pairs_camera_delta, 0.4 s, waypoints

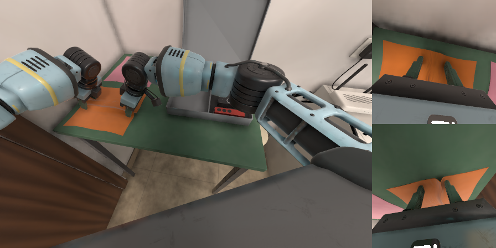R -223 -63 533, -42 45 79, -21 80 -57, 51. L -419 -98 558, -49 42 76, 21 -80 57, 54. Base. Camera 414, 0 -58 -81

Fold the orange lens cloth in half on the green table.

R: position x=-1 y=+4 z=+5 rotation rx=+0.1 ry=-0.6 rz=+0.4 grip=-19 | L: position x=-2 y=+4 z=+4 rotation rx=-0.4 ry=-0.7 rz=-0.1 grip=-19 | base forward=+0 left=+0 turn_left=+0.0
